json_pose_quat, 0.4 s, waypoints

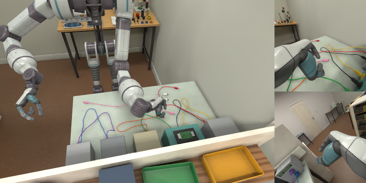R 608 -395 161, 74 51 -44, 57 -82 1, 12, tips 22 35 153, 23 80 155, 8 55 93. L 661 360 68, 22 53 -82, 89 -45 -6, 11, tips 24 -36 133, 26 -80 135, 9 -54 93. Base. Camera 1180 28 943, -63 17 -76, 21 98 4
{"right": {"position": [0.608, -0.395, 0.161], "rotation": [0.156, -0.808, -0.255, -0.508], "gripper": 0.012, "thumb": [0.022, 0.035, 0.153], "index": [0.023, 0.080, 0.155], "middle": [0.008, 0.055, 0.093]}, "left": {"position": [0.661, 0.360, 0.068], "rotation": [0.183, -0.818, -0.489, -0.241], "gripper": 0.011, "thumb": [0.024, -0.036, 0.133], "index": [0.026, -0.080, 0.135], "middle": [0.009, -0.054, 0.093]}, "base": [0.000, 0.000, 0.000]}

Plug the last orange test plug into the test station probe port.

{"right": {"position": [0.607, -0.394, 0.160], "rotation": [0.160, -0.808, -0.253, -0.508], "thumb": [0.022, 0.035, 0.154], "index": [0.023, 0.081, 0.155]}, "left": {"position": [0.644, 0.318, 0.036], "rotation": [0.174, -0.767, -0.575, -0.226]}}
